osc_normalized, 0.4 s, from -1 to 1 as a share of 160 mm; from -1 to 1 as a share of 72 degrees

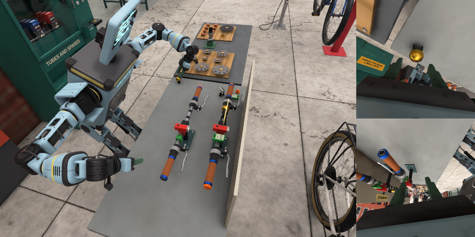R 428 -432 228, 20 70 -69, -96 1 -27, 49. L 348 437 79, -44 -22 -87, 44 -90 0, 66. Base. Camera 801 -831 987, -25 65 -72, 95 30 -6

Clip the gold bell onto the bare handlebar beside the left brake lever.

[0.000, 0.000, 0.000, 0.000, 0.000, 0.000, 0.11, -0.045, -0.022, -0.208, 0.000, 0.001, -0.008, -0.20, 0.000, 0.000, 0.000]
